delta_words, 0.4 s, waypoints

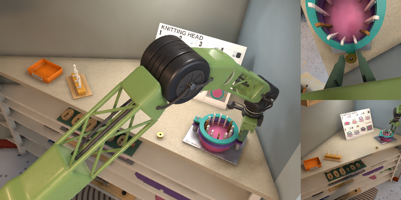R 410 917 754, 0 100 0, 34 0 94, 34. Camera 1004, 4 70 72, 100 -5 0

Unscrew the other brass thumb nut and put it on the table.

R right 0 cw 38
